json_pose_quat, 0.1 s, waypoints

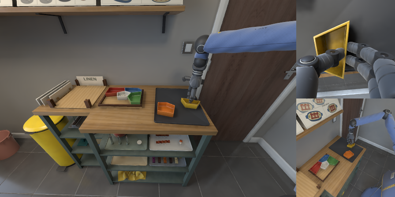R 701 -434 44, -8 4 -100, 88 -48 -9, 0, tips 0 -11 176, 15 10 177, -15 9 178. Base. Head -11 34. Camera 143 -24 479, 81 -15 -56, -19 -98 0
{"arm": {"position": [0.701, -0.434, 0.044], "rotation": [0.038, -0.859, -0.511, 0.021], "gripper": 0.000, "thumb": [0.000, -0.011, 0.176], "index": [0.015, 0.010, 0.177], "middle": [-0.015, 0.009, 0.178]}, "base": [0.000, 0.000, 0.000], "head": [-0.187, 0.591]}

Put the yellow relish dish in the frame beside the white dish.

{"arm": {"position": [0.702, -0.426, 0.091], "rotation": [0.037, -0.824, -0.565, 0.023], "thumb": [0.000, 0.014, 0.163], "index": [0.015, -0.008, 0.169], "middle": [-0.015, -0.011, 0.169]}, "head": [-0.170, 0.596]}
